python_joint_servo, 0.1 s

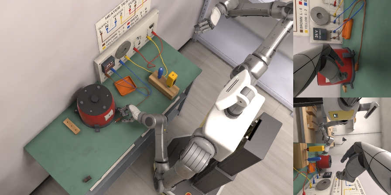R joints 45 119 -77 114 11 67 7, 438 -397 371, 61 54 -57, -45 84 32, 19, tips 15 26 134, 17 76 135, 7 47 80, -10 43 71. L joints 4 18 -43 125 -30 -77 -6, 521 173 79, 47 55 -69, -79 61 -6, 12, tips 15 -31 134, 16 -71 136, 7 -47 80, -11 -44 71. Torso joints 773. Base. Camera 135 641 1755, 19 -36 -92, -81 -58 6
right.servo_j([0.790, 2.076, -1.351, 1.995, 0.196, 1.176, 0.115])
right.gripper.move(0.019)
right.move_thumb(0.015, 0.026, 0.134)
right.move_index(0.017, 0.076, 0.135)
right.move_middle(0.007, 0.047, 0.080)
right.move_ring(-0.010, 0.043, 0.071)
left.servo_j([0.065, 0.309, -0.744, 2.183, -0.527, -1.352, -0.106])
left.gripper.move(0.012)
left.move_thumb(0.015, -0.031, 0.134)
left.move_index(0.016, -0.071, 0.136)
left.move_middle(0.007, -0.047, 0.080)
left.move_ring(-0.011, -0.044, 0.071)
torso.move(0.773)
base.move(0.000, 0.000, 0.000)

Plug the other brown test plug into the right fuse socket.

right.servo_j([0.790, 2.077, -1.351, 1.996, 0.197, 1.175, 0.114])
right.move_thumb(0.015, 0.025, 0.134)
right.move_index(0.016, 0.075, 0.135)
left.servo_j([0.084, 0.243, -0.731, 2.123, -0.586, -1.409, -0.068])
left.gripper.move(0.011)
left.move_thumb(0.015, -0.032, 0.134)
